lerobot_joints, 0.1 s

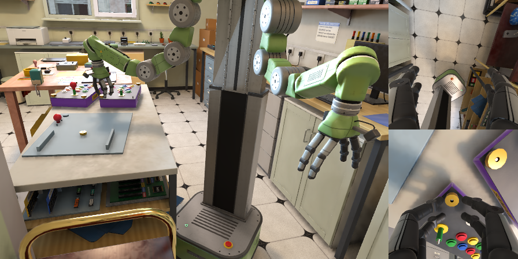R joints 76 11 34 69 100 162 128, 159 -650 75, -13 2 -99, -16 -99 0, 34, tips 19 -26 147, 18 24 147, -18 23 146, -18 -23 146. L joints 38 -11 78 49 113 156 -144, 417 461 139, 0 0 -100, 79 -62 0, 126, tips 18 74 147, 18 -74 147, -18 -74 147, -18 74 147. Torso joints 750. Base. Camera 1109 442 494, -80 -45 -41, -50 86 3
{"right_j1.pos": 76.3, "right_j2.pos": 11.2, "right_j3.pos": 34.4, "right_j4.pos": 69.1, "right_j5.pos": 99.9, "right_j6.pos": 161.6, "right_j7.pos": 127.5, "right_grip.pos": 27, "right_thumb_x.pos": 18.6, "right_thumb_y.pos": -25.6, "right_thumb_z.pos": 146.7, "right_index_x.pos": 18.4, "right_index_y.pos": 24.3, "right_index_z.pos": 146.5, "right_middle_x.pos": -18.4, "right_middle_y.pos": 23.4, "right_middle_z.pos": 146.3, "right_ring_x.pos": -18.4, "right_ring_y.pos": -23.5, "right_ring_z.pos": 146.2, "left_j1.pos": 38.3, "left_j2.pos": -10.9, "left_j3.pos": 78.2, "left_j4.pos": 48.7, "left_j5.pos": 112.7, "left_j6.pos": 156.4, "left_j7.pos": -143.6, "left_grip.pos": 100, "left_thumb_x.pos": 18.4, "left_thumb_y.pos": 74.0, "left_thumb_z.pos": 146.6, "left_index_x.pos": 18.4, "left_index_y.pos": -74.1, "left_index_z.pos": 146.5, "left_middle_x.pos": -18.4, "left_middle_y.pos": -74.1, "left_middle_z.pos": 146.5, "left_ring_x.pos": -18.4, "left_ring_y.pos": 74.1, "left_ring_z.pos": 146.5, "t1.pos": 750.2, "forward.pos": 0.0, "left.pos": 0.0, "turn_left.pos": 0.0}

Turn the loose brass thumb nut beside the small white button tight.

{"right_j1.pos": 76.2, "right_j2.pos": 9.7, "right_j3.pos": 34.7, "right_j4.pos": 70.8, "right_j5.pos": 107.2, "right_j6.pos": 152.9, "right_j7.pos": 109.7, "right_grip.pos": 27, "right_thumb_x.pos": 18.5, "right_thumb_y.pos": -25.2, "right_thumb_z.pos": 146.8, "right_index_x.pos": 18.4, "right_index_y.pos": 24.5, "right_index_z.pos": 146.6, "right_middle_x.pos": -18.4, "right_middle_y.pos": 24.6, "right_middle_z.pos": 146.3, "right_ring_x.pos": -18.4, "right_ring_y.pos": -23.7, "right_ring_z.pos": 146.1, "left_j1.pos": 38.3, "left_j2.pos": -10.9, "left_j3.pos": 78.2, "left_j4.pos": 48.6, "left_j5.pos": 112.7, "left_j6.pos": 156.4, "left_j7.pos": -143.7, "left_grip.pos": 100, "left_thumb_x.pos": 18.4, "left_thumb_y.pos": 74.0, "left_thumb_z.pos": 146.6, "left_index_x.pos": 18.4, "left_index_y.pos": -74.1, "left_index_z.pos": 146.5, "left_middle_x.pos": -18.4, "left_middle_y.pos": -74.1, "left_middle_z.pos": 146.5, "left_ring_x.pos": -18.4, "left_ring_y.pos": 74.1, "left_ring_z.pos": 146.5, "t1.pos": 750.2, "forward.pos": 0.0, "left.pos": 0.0, "turn_left.pos": 0.0}
